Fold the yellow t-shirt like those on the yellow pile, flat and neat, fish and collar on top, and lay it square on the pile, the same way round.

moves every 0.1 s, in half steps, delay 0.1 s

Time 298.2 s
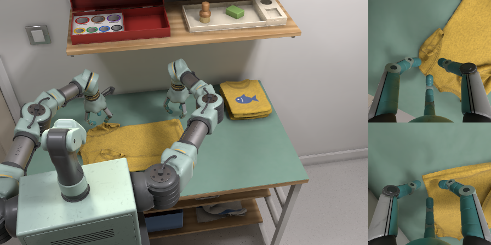C545 R492785556498600508451506413043t500471647i526515647m475515647e520718485 L408782540502599516596503472040t500528646i525486647m476486647e379713466

hold
R498496498502500500500 L497496494
hold
hold
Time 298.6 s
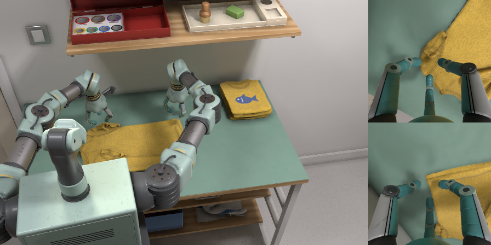C545 R492786558498599510449508414043t500471647i526515647m475515647e518719486 L409783542501598518596504473040t500528646i525486647m476486647e381714466

R499502496500502500500 L499502496502500498500
R498506498498502500500 L502510498501500496500
R496512499496502499500 L502518498503502493500
R494516501494502499500 L504522499503502491500
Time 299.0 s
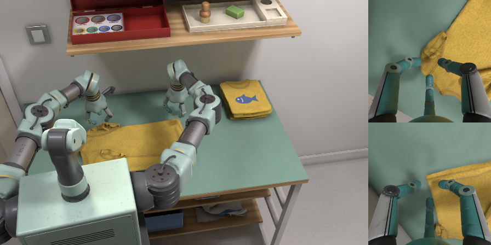C545 R492786558498599510449508415043t500471647i526515647m475515647e518719486 L409784542502598519596503473040t500528646i525486647m476486647e381715466

R494520501494502499500 L504524499504502491500
R496522501494504499500 L506528499504500491500
R498522498494504499500 L506528497503502493500
R497524496493504497500 L503530495
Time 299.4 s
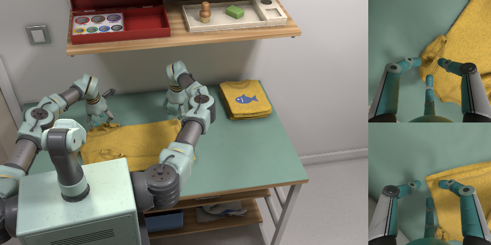C545 R491790559499600506448505415043t500471647i526515647m475515647e513721488 L410788543507598520596499472040t500528646i525486647m476486647e380718466

R497524496 L503526495
R497522496496502499500 L501526496
R497520496496502499500 L501524494
R497518494 L501520494
